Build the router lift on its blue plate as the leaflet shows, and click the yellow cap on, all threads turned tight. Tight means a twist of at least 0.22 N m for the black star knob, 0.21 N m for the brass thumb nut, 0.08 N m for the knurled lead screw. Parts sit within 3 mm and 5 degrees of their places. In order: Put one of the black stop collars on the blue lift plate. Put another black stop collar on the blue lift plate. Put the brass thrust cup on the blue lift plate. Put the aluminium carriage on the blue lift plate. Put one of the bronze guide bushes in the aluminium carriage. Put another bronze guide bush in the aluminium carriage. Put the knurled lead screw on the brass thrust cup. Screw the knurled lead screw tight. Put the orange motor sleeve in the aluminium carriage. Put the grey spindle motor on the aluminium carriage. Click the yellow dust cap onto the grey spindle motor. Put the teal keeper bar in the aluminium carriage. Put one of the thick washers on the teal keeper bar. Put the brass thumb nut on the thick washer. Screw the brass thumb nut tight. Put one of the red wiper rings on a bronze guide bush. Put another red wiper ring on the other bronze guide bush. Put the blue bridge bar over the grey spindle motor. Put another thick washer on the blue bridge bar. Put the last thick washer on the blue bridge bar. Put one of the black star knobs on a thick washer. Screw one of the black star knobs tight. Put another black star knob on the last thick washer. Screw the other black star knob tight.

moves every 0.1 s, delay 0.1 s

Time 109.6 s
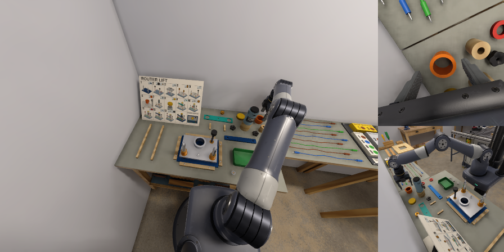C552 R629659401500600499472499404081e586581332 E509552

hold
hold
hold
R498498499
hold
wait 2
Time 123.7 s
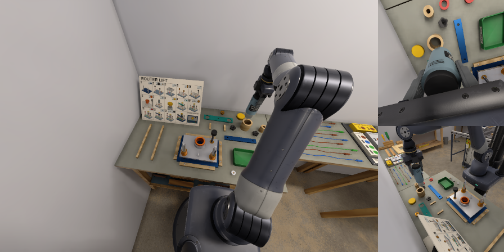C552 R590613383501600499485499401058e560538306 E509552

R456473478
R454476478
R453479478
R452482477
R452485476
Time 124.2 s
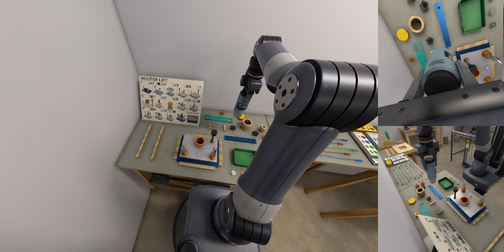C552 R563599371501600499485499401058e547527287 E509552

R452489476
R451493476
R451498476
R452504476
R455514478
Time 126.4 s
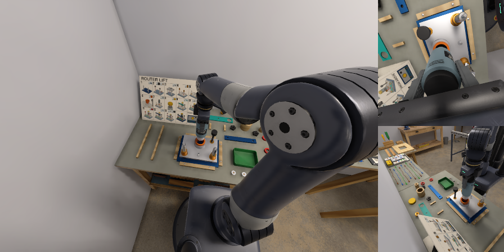C552 R518621350501600500485500401058e538525277 E509552

R501514498
R501518498
R501518499
R501520499
R501521499
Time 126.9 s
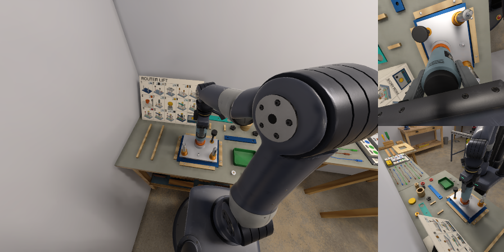C552 R518632350501600500485500401058e536526283 E509552

R501517499
R501511499
R501504499
hold
hold
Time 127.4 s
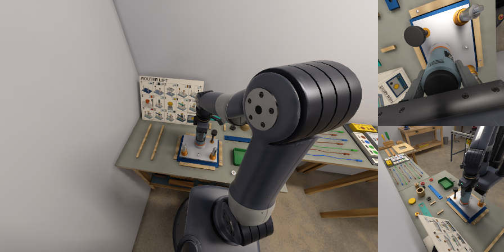C552 R518639350501600500485500401058e535527287 E509552

R501501499500500500512
hold
hold
hold
hold
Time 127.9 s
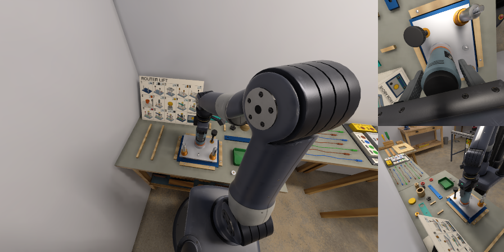C552 R518639350501600499485500401070e535527287 E509552

hold
R501483499
R501466500
R503459501
R509461505500498500510
R528477517499492499500
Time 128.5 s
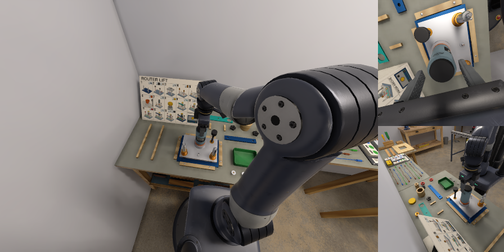C552 R520623351501600500486500401073e538525279 E509552

R546497530499487497500
R554511536500484496500
R555516537501481496500
R553519536501480496500
R553522536501479496500
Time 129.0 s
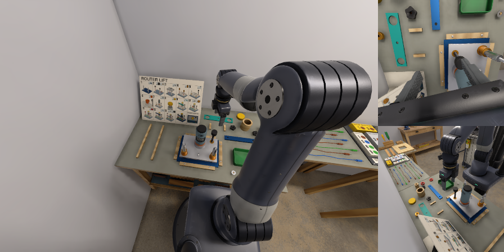C552 R547627369506600500518499402080e543530294 E509552

R552523536502478496500
R552524536502478495500
R550526537502478495500
R549528538503478496500
R549529537503479496500
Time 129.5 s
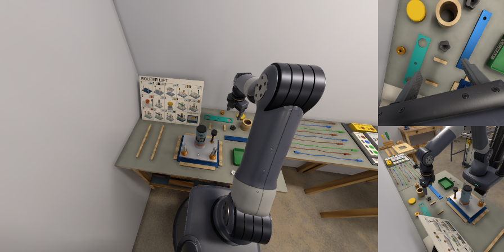C552 R572639387511599505552499415080e551538310 E509552

R546530537503480497500
R544534538504481497500
R539536536504483497500
R529534531503486498500
R518529524502490499500
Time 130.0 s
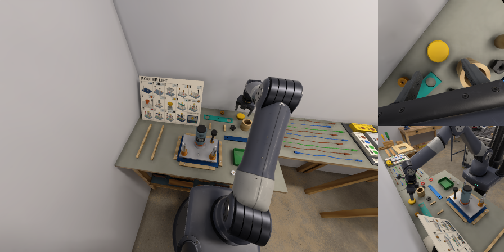C552 R596659409512598515580499440080e565561329 E509552

R508517513
R502505503501499499500
hold
hold
hold
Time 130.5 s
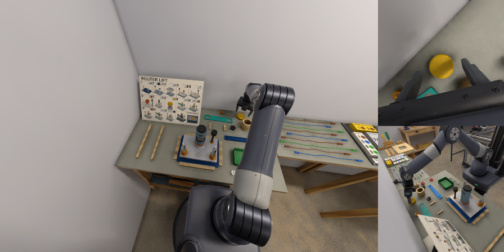C552 R598663412512598516582499443080e567565332 E509552

hold
R499500499
hold
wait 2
R500510500
R500521500
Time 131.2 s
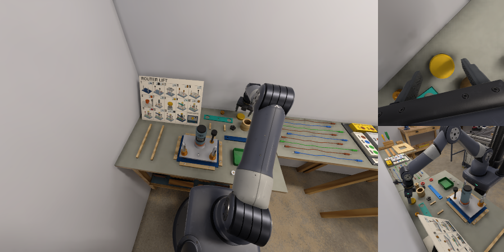C552 R598664412512598516582499443080e567565332 E509552

R500521500
R499515499
R500508499
hold
R500499499
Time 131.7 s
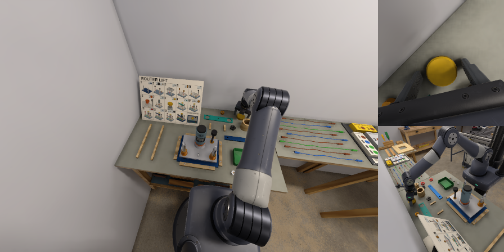C552 R598672412512598516582499443080e568570335 E509552

R500499499500500500460
R500499499500500500460
R500499499500500500460
R500499499501500500460
R500499499501500500460
R500499499500500500490
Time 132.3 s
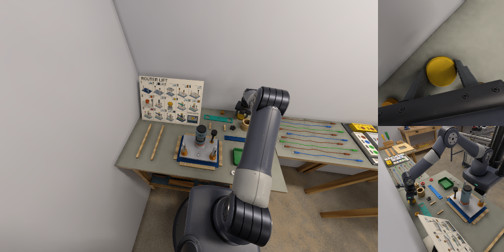C552 R598672412512598517582499443057e568570335 E509552

R500499500500500500490
R500499500500500500490
R500499499
hold
hold
hold
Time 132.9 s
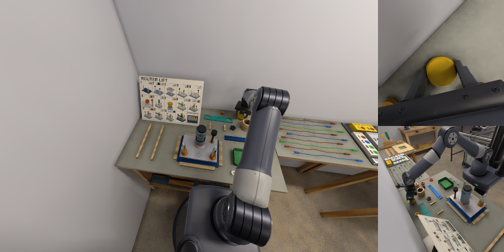C552 R598672412512598516582499443057e568570335 E509552

hold
R497484497
R492468493
R481458484500499500500
R470459476
R464460471500499500500
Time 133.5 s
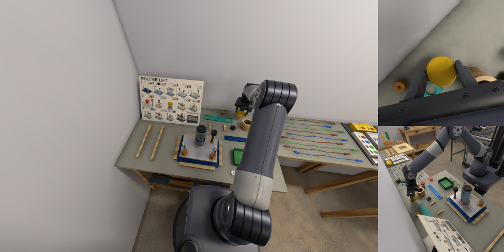C552 R590656406513598517583499444057e562556327 E509552

R461464469499498500500
R460466467
R459469467500499501500
R458470466500498501500
R457472466
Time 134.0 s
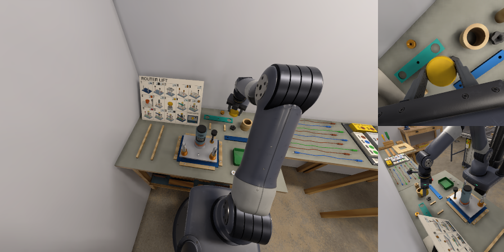C552 R568638389512598518584499446057e550537308 E509552

R457473465499499500500
R456474465499498500500
R456475465
R456476464500499501500
R456478464500498501500
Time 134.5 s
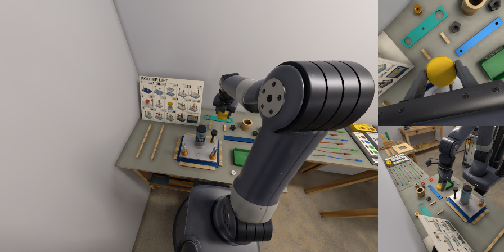C552 R544625370512598518586499448057e541527286 E509552

R455479464499498500500
R454482464
R456487466499499501500
R466499473
R478509482
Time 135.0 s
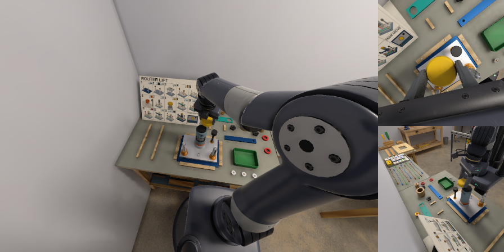C552 R522617354512598518587499451057e539524272 E509552

R489508492
R497503497
hold
R500499500
R500500500
R501505500
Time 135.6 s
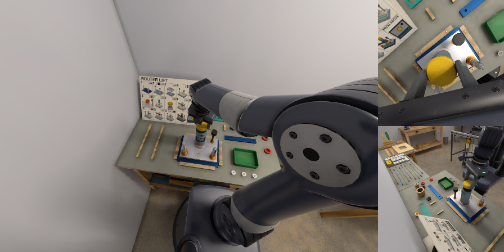C552 R518620350511598518587499450057e538523270 E509552

R501510500
R501512500
R501512500
R501512500
R501512499
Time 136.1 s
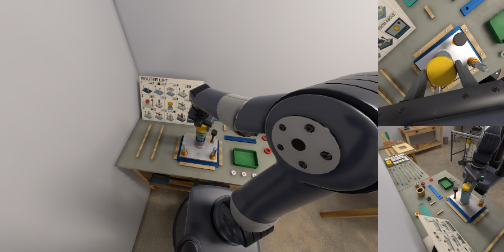C552 R518626351511598518587499451057e537524274 E509552

R501512499
R500515499
R500516499
hold
hold
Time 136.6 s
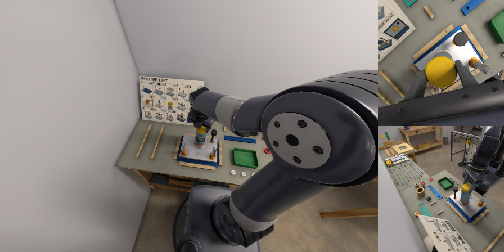C551 R518627351512598519587499450056e537524275 E509552

R500508499
R500503499
R500500499
R500498499
R500497499
hold
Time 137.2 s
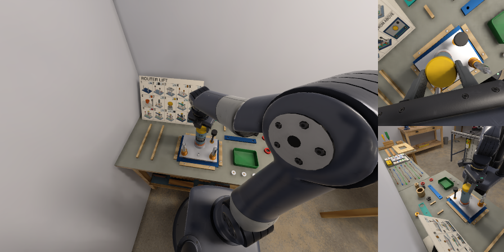C552 R518627351511598518587499450056e537524274 E509552

R500497499
hold
hold
R500498499
R500500499500499500514
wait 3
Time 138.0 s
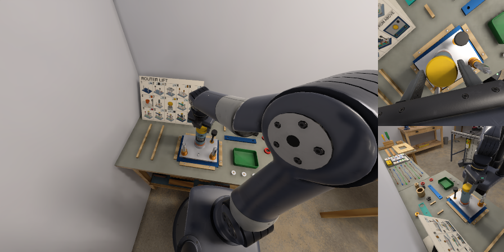C552 R518627351511598518587499451070e537524274 E509552

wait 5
R502500500
hold
hold
hold
R500484498500499500500
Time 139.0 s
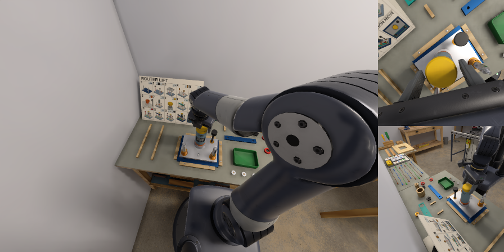C552 R518627351511598518587499451070e537524274 E509552

R503472500499496501488
R516484517498486501500
R531504537497475501500
R538518546497467501500
R539524545497463500500
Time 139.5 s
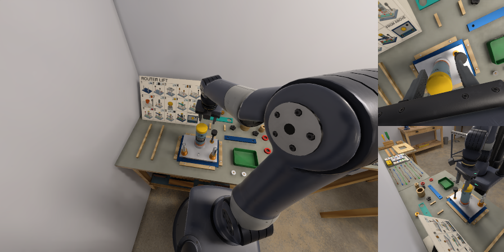C552 R529624363503599516599499484058e539525281 E509552

R538527543496461500500
R536529541496459499500
R536531540496458498500
R536533540497458498500
R535535539497459497500
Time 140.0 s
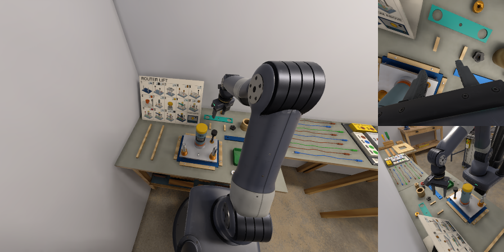C552 R549640386495600506582500558058e546539311 E509552

R535537539498459496500
R533539537498462496500
R531542533499466496500
R521539523500474497500
R513533514500481498500
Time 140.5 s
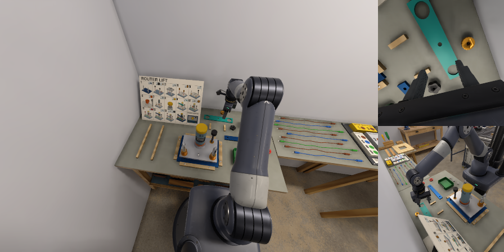C552 R565662405499600499529501596058e554561333 E509552

R505518506500490498500
hold
R500499500501500500500
hold
R500499499
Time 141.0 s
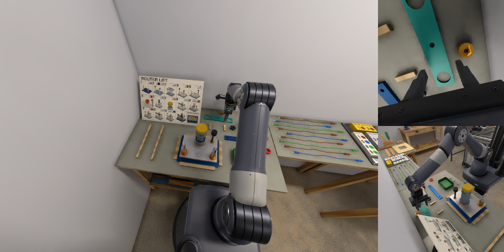C552 R567667407501600499521501598058e555565335 E509552

R499501499500500500508
R499508498
R499515496500499500500
R499516497
R499512498
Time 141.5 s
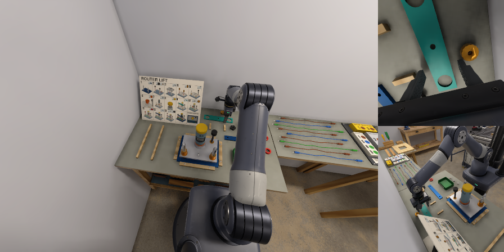C552 R566671406501600499520501598066e555567336 E509552

R500506499
R500501499
hold
R500499499500500500460
R500499499500500500460
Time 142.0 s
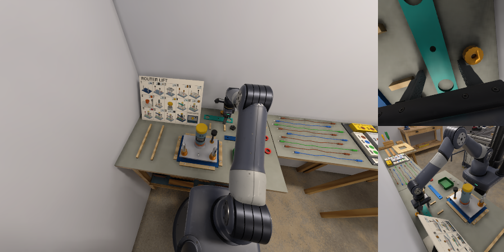C552 R566674406501600499520501598061e555568337 E509552

R501499499500500500460
R501499499501500500460
R500499499501500500460
R500499499500500500490
R500499500500500500490
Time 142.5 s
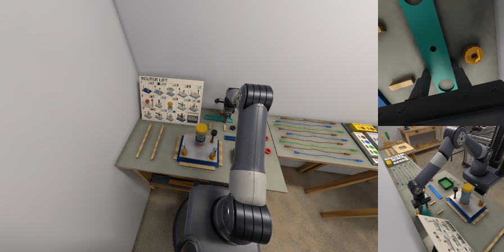C552 R566674406501600500520500598043e555568337 E509552

R500499499500500500490
hold
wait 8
R499482498
R497463494
R493451486501499500500
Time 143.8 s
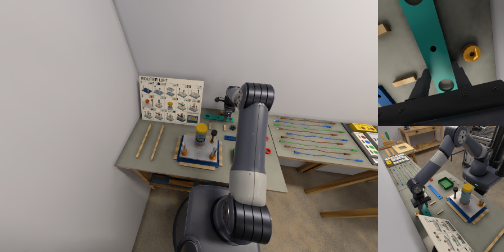C552 R565666405501600500520500598043e554563334 E509552

R489446477
R485446470
R482451465500500500500
R480454461501499500500
R479457458
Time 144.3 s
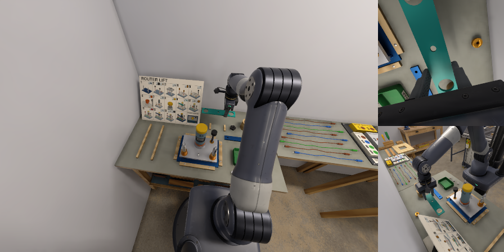C552 R557639388501600502518498598043e548541313 E509552

R477460456
R476463454500499500500
R475466452
R475470451501500500500
R474474449
